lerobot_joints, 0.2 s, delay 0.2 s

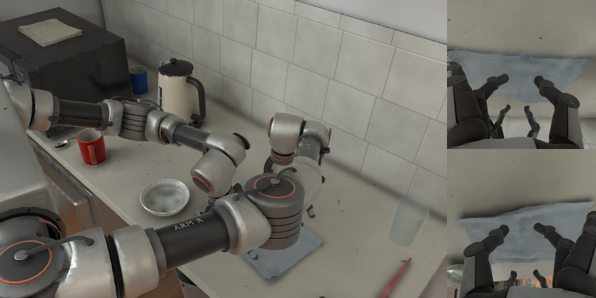R joints 85 9 -99 49 -87 79 -58, 669 -55 60, 0 0 -100, 13 -99 0, 43, tips 0 -31 145, 23 102 129, 0 30 147, -23 102 129. L joints 64 2 -73 87 -135 102 172, 518 -73 60, 30 4 -95, -14 99 0, 44, tips 0 32 145, 23 -100 132, 0 -30 146, -23 -103 129. Torso joints 753. Base. Camera 108 -647 857, 43 66 -61, 84 -54 1
{"right_j1.pos": 84.9, "right_j2.pos": 8.9, "right_j3.pos": -99.1, "right_j4.pos": 48.6, "right_j5.pos": -87.2, "right_j6.pos": 79.3, "right_j7.pos": -57.8, "right_grip.pos": 34, "right_thumb_x.pos": 0.0, "right_thumb_y.pos": -31.4, "right_thumb_z.pos": 145.1, "right_index_x.pos": 23.0, "right_index_y.pos": 102.3, "right_index_z.pos": 129.3, "right_middle_x.pos": 0.0, "right_middle_y.pos": 29.5, "right_middle_z.pos": 146.6, "right_ring_x.pos": -23.0, "right_ring_y.pos": 102.4, "right_ring_z.pos": 128.8, "left_j1.pos": 64.4, "left_j2.pos": 2.2, "left_j3.pos": -72.6, "left_j4.pos": 87.3, "left_j5.pos": -135.2, "left_j6.pos": 101.6, "left_j7.pos": 171.8, "left_grip.pos": 35, "left_thumb_x.pos": 0.0, "left_thumb_y.pos": 31.7, "left_thumb_z.pos": 145.0, "left_index_x.pos": 23.0, "left_index_y.pos": -99.6, "left_index_z.pos": 131.9, "left_middle_x.pos": 0.0, "left_middle_y.pos": -30.0, "left_middle_z.pos": 146.3, "left_ring_x.pos": -23.0, "left_ring_y.pos": -102.6, "left_ring_z.pos": 128.7, "t1.pos": 753.3, "forward.pos": 0.0, "left.pos": 0.0, "turn_left.pos": 0.0}

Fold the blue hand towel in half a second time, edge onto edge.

{"right_j1.pos": 82.0, "right_j2.pos": 8.7, "right_j3.pos": -99.9, "right_j4.pos": 47.7, "right_j5.pos": -88.5, "right_j6.pos": 76.5, "right_j7.pos": -58.1, "right_grip.pos": 35, "right_thumb_x.pos": 0.0, "right_thumb_y.pos": -31.4, "right_thumb_z.pos": 145.0, "right_index_x.pos": 23.0, "right_index_y.pos": 102.1, "right_index_z.pos": 129.6, "right_middle_x.pos": 0.0, "right_middle_y.pos": 29.6, "right_middle_z.pos": 146.6, "right_ring_x.pos": -23.0, "right_ring_y.pos": 102.5, "right_ring_z.pos": 128.7, "left_j1.pos": 61.7, "left_j2.pos": 2.5, "left_j3.pos": -74.6, "left_j4.pos": 86.0, "left_j5.pos": -137.6, "left_j6.pos": 98.3, "left_j7.pos": 171.8, "left_grip.pos": 35, "left_thumb_x.pos": 0.0, "left_thumb_y.pos": 31.8, "left_thumb_z.pos": 145.0, "left_index_x.pos": 23.0, "left_index_y.pos": -102.6, "left_index_z.pos": 129.0, "left_middle_x.pos": 0.0, "left_middle_y.pos": -30.1, "left_middle_z.pos": 146.3, "left_ring_x.pos": -23.0, "left_ring_y.pos": -101.8, "left_ring_z.pos": 129.4, "t1.pos": 753.3, "forward.pos": -0.1, "left.pos": -0.1, "turn_left.pos": 0.0}
